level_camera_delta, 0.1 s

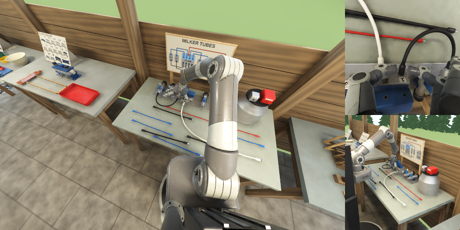R 44 777 698, -19 98 9, -93 -20 30, 23, tips 0 -24 157, 30 120 161, 0 22 160, -30 119 162. Base. Head 2 56. Camera 863, 0 83 56, 100 0 0

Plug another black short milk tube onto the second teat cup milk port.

R487469471500490496501t500500500i500504496m500501500r500505495 B500500500 E500500
